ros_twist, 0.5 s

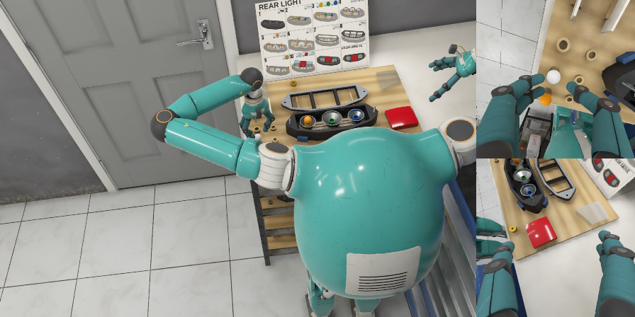R 403 -321 1040, 22 62 -76, 94 -33 1, 126, tips 0 -75 146, 12 74 147, -12 74 147. L 352 273 961, -2 0 -100, 27 -96 -1, 34, tips 0 26 146, 12 -25 147, -12 -25 147. Base. Camera -637 251 2099, 61 7 -79, -5 -99 -12

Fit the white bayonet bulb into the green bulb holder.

right_twist: {linear: {x: 0.000, y: 0.000, z: 0.000}, angular: {x: 0.00, y: 0.00, z: 0.00}}
right_gripper: {position: 0.126}
right_thumb: {thumb_x: 0.000, thumb_y: 0.000, thumb_z: 0.000}
right_index: {index_x: 0.000, index_y: 0.000, index_z: 0.000}
right_middle: {middle_x: 0.000, middle_y: 0.000, middle_z: 0.000}
left_twist: {linear: {x: 0.001, y: 0.004, z: -0.028}, angular: {x: -0.01, y: -0.01, z: 0.00}}
left_gripper: {position: 0.034}
left_thumb: {thumb_x: 0.000, thumb_y: 0.000, thumb_z: 0.000}
left_index: {index_x: 0.000, index_y: 0.000, index_z: 0.000}
left_middle: {middle_x: 0.000, middle_y: 0.000, middle_z: 0.000}
cmd_vel: {linear: {x: 0.000, y: 0.000}, angular: {z: 0.000}}
